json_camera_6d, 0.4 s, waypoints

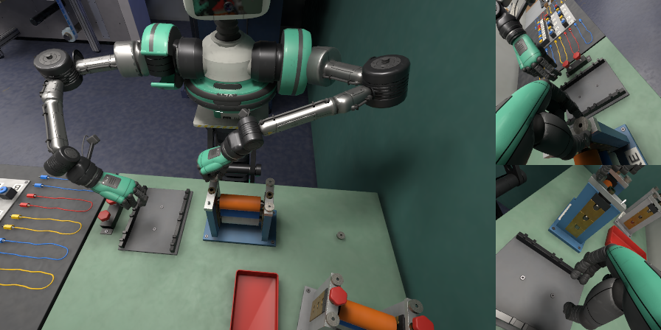R -352 108 780, -3 62 78, 100 7 -3, 34, tips 15 22 124, 24 71 125, 6 71 125, -10 40 66, -21 39 60. L -101 31 760, -2 63 78, 100 4 -1, 10, tips 16 -31 124, 15 -66 125, 6 -45 63, -10 -42 57, -22 -41 51. Base. Camera 849, 1 -62 -78
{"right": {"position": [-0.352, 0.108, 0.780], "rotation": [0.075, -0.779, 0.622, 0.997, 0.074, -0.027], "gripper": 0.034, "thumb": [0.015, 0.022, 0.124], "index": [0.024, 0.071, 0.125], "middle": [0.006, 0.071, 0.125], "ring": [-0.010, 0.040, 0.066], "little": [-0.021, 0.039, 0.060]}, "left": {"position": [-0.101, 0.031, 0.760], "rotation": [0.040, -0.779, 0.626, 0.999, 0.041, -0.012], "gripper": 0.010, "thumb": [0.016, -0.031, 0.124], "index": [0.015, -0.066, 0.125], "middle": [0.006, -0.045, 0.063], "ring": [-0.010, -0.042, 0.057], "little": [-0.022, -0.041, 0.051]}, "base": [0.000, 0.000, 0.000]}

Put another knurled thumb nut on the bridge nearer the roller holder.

{"right": {"position": [-0.352, 0.108, 0.780], "rotation": [0.075, -0.779, 0.622, 0.997, 0.074, -0.027], "gripper": 0.034, "thumb": [0.015, 0.021, 0.124], "index": [0.024, 0.071, 0.125], "middle": [0.006, 0.071, 0.125], "ring": [-0.010, 0.041, 0.066], "little": [-0.021, 0.039, 0.060]}, "left": {"position": [-0.100, 0.032, 0.760], "rotation": [0.327, -0.730, 0.600, 0.945, 0.270, -0.187], "gripper": 0.012, "thumb": [0.016, -0.028, 0.124], "index": [0.015, -0.069, 0.125], "middle": [0.006, -0.045, 0.063], "ring": [-0.010, -0.041, 0.057], "little": [-0.021, -0.041, 0.052]}, "base": [0.000, 0.000, 0.000]}
